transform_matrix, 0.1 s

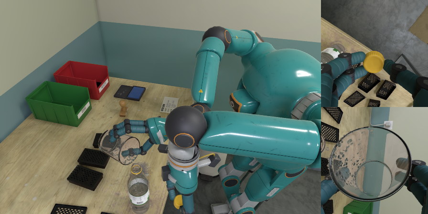R 619 227 262, 96 5 -29, 29 5 96, 68, tips 0 -46 145, 12 40 146, -12 38 146. L 485 414 253, 0 0 -100, -15 99 0, 22, tips 0 20 145, 12 -20 146, -12 -17 146. Camera 567 709 778, -10 -77 -63, -99 14 -1
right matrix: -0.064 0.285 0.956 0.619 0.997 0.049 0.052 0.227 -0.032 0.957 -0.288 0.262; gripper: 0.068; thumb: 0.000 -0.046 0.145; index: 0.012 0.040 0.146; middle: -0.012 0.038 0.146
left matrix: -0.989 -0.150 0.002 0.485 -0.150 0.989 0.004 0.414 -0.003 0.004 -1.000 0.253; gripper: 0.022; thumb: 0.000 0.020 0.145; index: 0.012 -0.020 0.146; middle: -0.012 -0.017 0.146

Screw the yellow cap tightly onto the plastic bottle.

right matrix: -0.059 0.408 0.911 0.630 0.992 -0.075 0.098 0.215 0.109 0.910 -0.401 0.262; gripper: 0.053; thumb: 0.000 -0.030 0.143; index: 0.012 0.028 0.145; middle: -0.012 0.026 0.145
left gripper: 0.008; thumb: 0.000 0.008 0.141; index: 0.012 -0.011 0.143; middle: -0.012 -0.006 0.142
